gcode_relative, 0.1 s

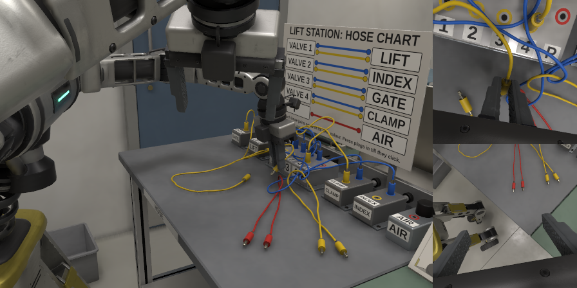R 358 -206 317, 10 51 -85, 96 -28 -5, 100. L 559 217 59, 19 7 -98, 35 -94 0, 12. Base. Camera 287 -673 431, 12 94 -33, 99 -12 0

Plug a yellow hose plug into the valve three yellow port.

T2 G91 G1 X0.7 Y0.0 Z1.4 A0.0 B0.0 C0.0 S0.3
